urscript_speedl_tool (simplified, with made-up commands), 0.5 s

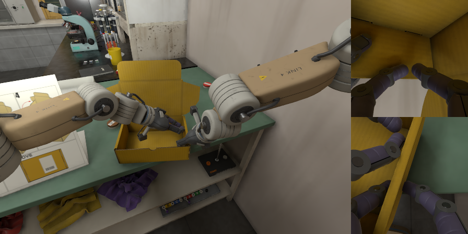R 54 422 396, -19 82 54, 94 0 33, 6, tips 0 -25 145, 0 -3 146. L 15 391 442, 64 64 42, -55 0 83, 3, tips 0 11 146, 0 -9 146. Base. Head -12 38. Camera 463, 0 62 79, 100 0 0

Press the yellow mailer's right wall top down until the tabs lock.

right: speedl(in_tool([0.000, 0.000, 0.000, 0.00, 0.00, 0.00]), a=5)
right: rq_move(255)
right: set_thumb([0.000, 0.005, -0.001])
right: set_index([0.000, -0.005, -0.003])
left: speedl(in_tool([0.006, -0.001, 0.006, 0.00, 0.00, 0.00]), a=5)
left: rq_move(238)
left: set_thumb([0.000, 0.000, 0.000])
left: set_index([0.000, -0.003, 0.001])
set_base([0.000, 0.000, 0.000])
set_head([0.00, 0.00])
